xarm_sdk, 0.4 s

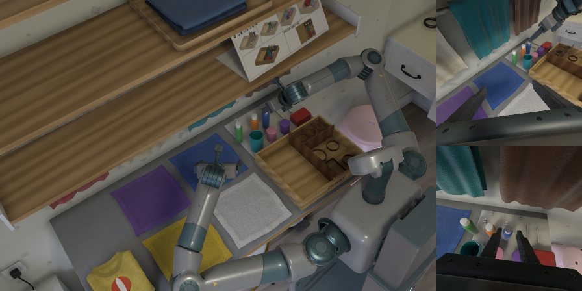R 660 -133 145, 59 -7 -80, -12 -99 0, 41. L 532 245 230, 51 -50 -70, -70 -71 0, 128. Base. Camera -301 830 1588, 52 -36 -78, -65 -75 -8
right.set_servo_cartesian([659.8, -133.3, 145.3, -179.7, -36.6, -6.9])
right.set_gripper_position(275)
left.set_servo_cartesian([531.8, 244.7, 229.6, -180.0, -46.0, -44.4])
left.set_gripper_position(850)
base.move(0.0, 0.0, 0.0)

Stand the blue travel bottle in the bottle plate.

right.set_servo_cartesian([667.5, -133.3, 135.9, -179.6, -36.9, -6.8])
left.set_servo_cartesian([531.7, 244.4, 229.7, -179.9, -45.9, -44.4])
